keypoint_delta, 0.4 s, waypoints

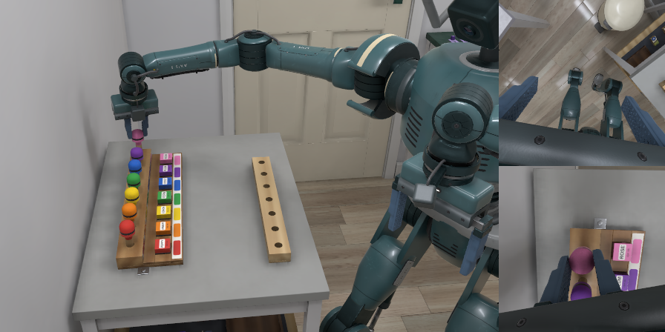R -299 707 1229, -9 97 22, 93 1 36, 30. L 259 511 572, 0 100 0, -64 0 77, 110. Base. Camera 819, 0 55 83, 100 0 0

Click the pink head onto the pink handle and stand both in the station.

R500521501508499503491499497 L500500500 B500500500
